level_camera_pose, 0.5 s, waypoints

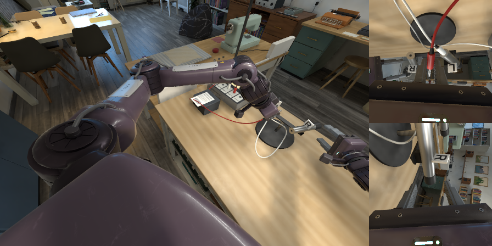R 564 473 308, 15 32 94, -7 -94 33, 56. L 354 435 382, 66 73 14, -21 0 98, 14. Base. Head 42 52. Camera 624, 0 79 61, 100 0 0
R641618327515532594493406533056 L589609346566573514479500598014 B500500500 E500500

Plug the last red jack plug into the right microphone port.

R634618336515532593493406534056 L581609351566573514480500598000 B500500467 E499500
